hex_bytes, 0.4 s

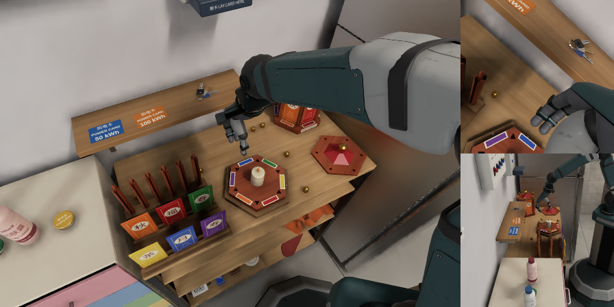R 12 519 420, 9 96 -28, -39 29 87, 50, tips 15 14 124, 21 79 125, 4 79 125. Base. Camera 730, -1 80 60, 100 1 0

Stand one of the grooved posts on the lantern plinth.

BCD89D6D0B5278C7D97B0800800800800800800800800800800800800
